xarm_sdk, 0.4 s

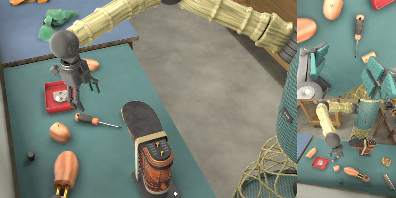R 869 -186 195, -16 -3 -99, -66 -74 13, 79. Camera 854 807 1078, -15 -72 -68, -98 21 0
arm.set_servo_cartesian([869.2, -186.0, 194.8, 172.7, 5.7, -42.5])
arm.set_gripper_position(598)

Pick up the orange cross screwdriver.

arm.set_servo_cartesian([913.7, -264.8, 139.6, 178.2, 13.3, -30.3])
